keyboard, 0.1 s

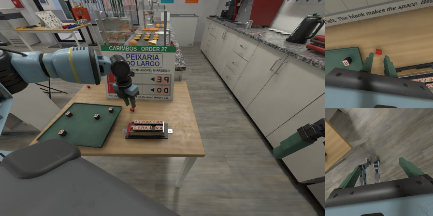R 309 233 72, 0 100 0, 91 0 -41, 110. L -169 396 416, 0 100 1, 90 0 -44, 30. Base. Camera 447, 0 71 70, 100 0 0

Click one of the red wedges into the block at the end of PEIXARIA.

L> a1 f5
